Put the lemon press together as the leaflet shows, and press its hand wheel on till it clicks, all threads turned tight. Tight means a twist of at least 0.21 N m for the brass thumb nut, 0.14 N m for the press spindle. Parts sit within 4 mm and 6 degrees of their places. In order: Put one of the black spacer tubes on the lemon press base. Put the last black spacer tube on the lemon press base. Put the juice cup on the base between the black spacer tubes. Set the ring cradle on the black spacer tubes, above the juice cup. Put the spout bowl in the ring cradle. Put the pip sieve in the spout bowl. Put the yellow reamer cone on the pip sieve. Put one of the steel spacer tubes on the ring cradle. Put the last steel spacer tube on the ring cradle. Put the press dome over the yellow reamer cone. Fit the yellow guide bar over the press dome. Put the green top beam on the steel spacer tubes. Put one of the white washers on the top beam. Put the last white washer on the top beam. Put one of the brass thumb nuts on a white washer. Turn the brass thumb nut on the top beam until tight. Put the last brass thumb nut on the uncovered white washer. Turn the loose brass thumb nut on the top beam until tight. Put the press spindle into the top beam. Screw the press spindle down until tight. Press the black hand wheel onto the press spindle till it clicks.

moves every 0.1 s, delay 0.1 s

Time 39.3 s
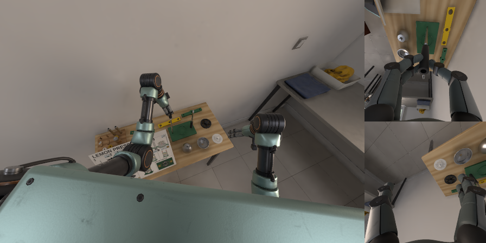C558 R583645320514596526401512513126t500425646i512574647m488574647e572630236 L482646360525597506464503593008t500513645i512488646m488488645e458619283

L499504499
L500503499
L500503499
L500504499
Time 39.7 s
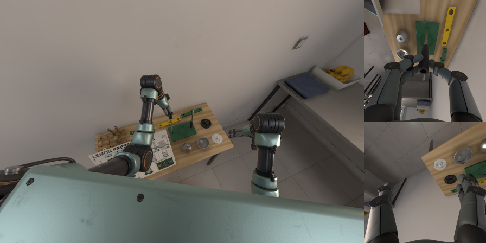C558 R583645320515596526401512513126t500425646i512574647m488574647e572630236 L482648360525597506464503593008t500513645i512488646m488488645e458619282

L499504499
L499504499
L499504499
L500504499
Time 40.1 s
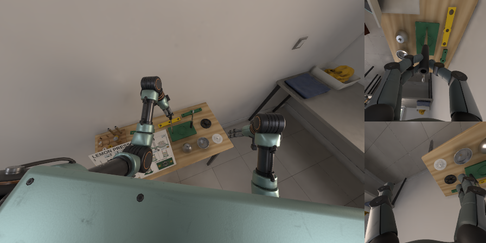C558 R583645320514596526401512513126t500425646i512574647m488574647e572630236 L481650360525597506464503593008t500513645i512488646m488488645e457620282

L500499499
hold
hold
hold
